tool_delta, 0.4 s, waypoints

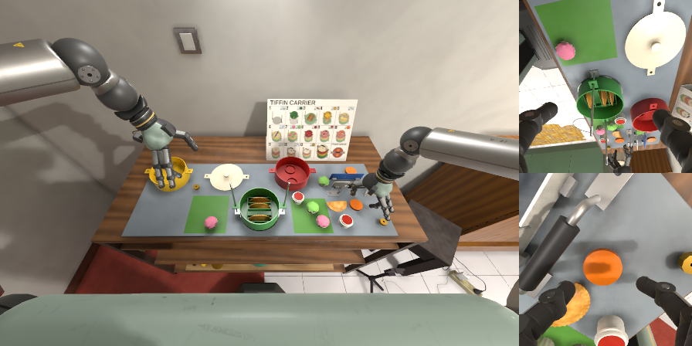R 419 629 355, -1 100 0, 71 0 -71, 61, tips 0 -40 145, 23 101 131, 0 39 146, -23 102 129. L -235 420 378, 37 93 -4, 24 -6 97, 95, tips 0 57 145, 23 -102 130, 0 -56 146, -23 -102 129. Base. Head 0 52. Camera 702, 0 79 61, 100 0 0

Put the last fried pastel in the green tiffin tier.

R500497545500500500501t500500500i500503497m500500500r500500501 L500500500500500500501t500500500i500500500m500500500r500500500 B500500500 E501500
